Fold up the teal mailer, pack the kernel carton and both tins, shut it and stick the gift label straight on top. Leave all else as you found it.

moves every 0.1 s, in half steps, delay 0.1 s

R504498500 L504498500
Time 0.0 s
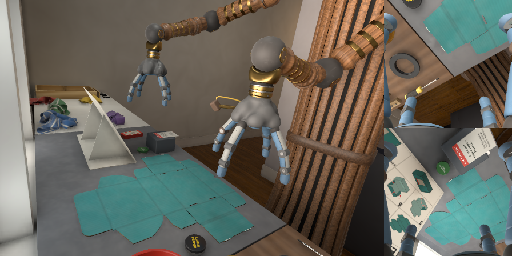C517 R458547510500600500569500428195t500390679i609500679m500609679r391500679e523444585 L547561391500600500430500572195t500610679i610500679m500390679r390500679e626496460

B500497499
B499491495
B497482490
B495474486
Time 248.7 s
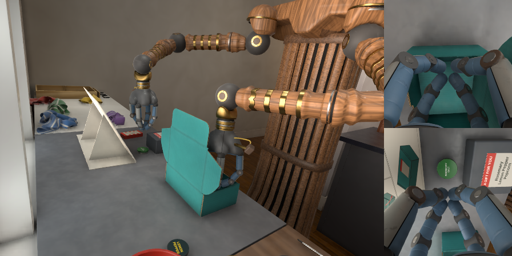C517 R453580500506600504598495482007t500487679i514500679m500513679r486500679e478477593 L534593411502599487482488402015t500520673i518500672m500485672r485500672e620508365

Lt500514506
Lt500514506
hold
L504496498
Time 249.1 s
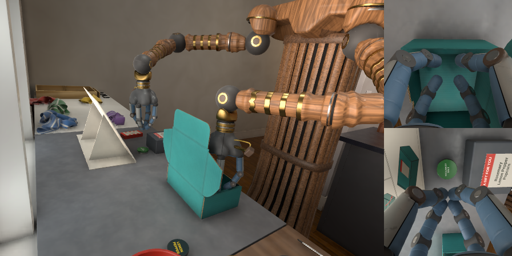C517 R453580501506600504598495482007t500487679i514500679m500513679r486500679e478477594 L534594412502599488482489402039t500531679i528500679m500472678r472500678e620509365

Lt500500501
Lt500499500
L504500500
Lt500498499
L504496500t500502499i504500500m500496500r497500500
L502486500t500504499i506500500m500495500r495500500
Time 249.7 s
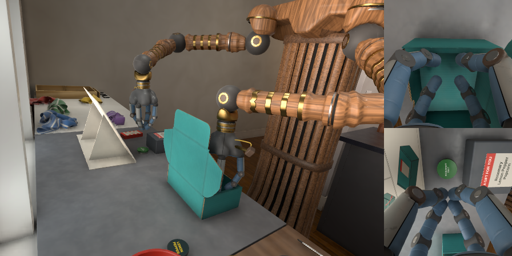C517 R453580501506600504598495482007t500487679i514500679m500513679r486500679e478477593 L535594412502599489482489402040t500531679i529500679m500471678r471500679e621509365

L502476500t500504500
L502470500
L502470500
L502482500
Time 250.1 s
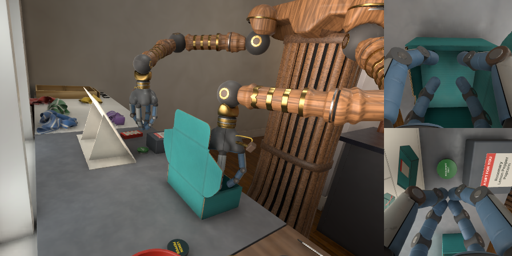C517 R453580501506600504598495482007t500487679i514500679m500513679r486500679e478477593 L535590412501599488482489402048t500534679i535500679m500466678r466500679e621507364

hold
hold
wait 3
L502500502
hold
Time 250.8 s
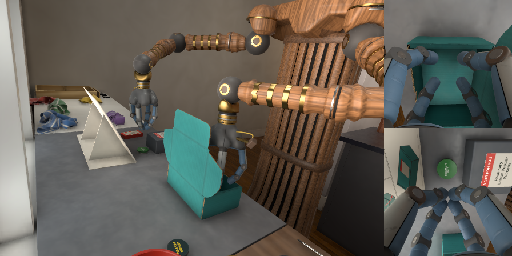C517 R453580501506600504598495482007t500487679i514500679m500513679r486500679e478477593 L534587412502599489482489402049t500535679i535500679m500466678r466500679e621506364

L502500500
hold
Lt500501500m500499500r499500500
R498518502 L514492488t500506500i506500500m500493500r493500500
R492548506504500496500 L530482468502500500500t500512500i511500500m500488500r488500500
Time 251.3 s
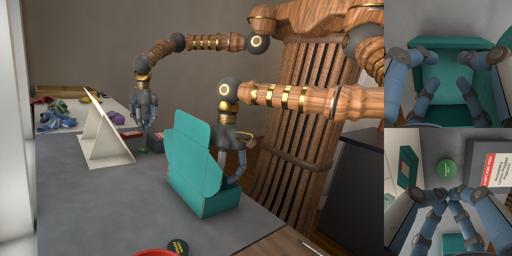C517 R453580501506600504598495482007t500487679i514500679m500513679r486500679e478477593 L534588412502599488482489402049t500535679i535500679m500466678r466500679e621506364

R488568508506500494500 L540474454506502500500t500516500i516500500m500484500r484500500e556478476
R486572508504500494500e498544466 L542472452t500515500i515500500m500485500r485500500e558474476
R490574506502500496500e500544468 L542474452504502500500t500509500
R498574504502500498500e502546470 L542474454506502500500
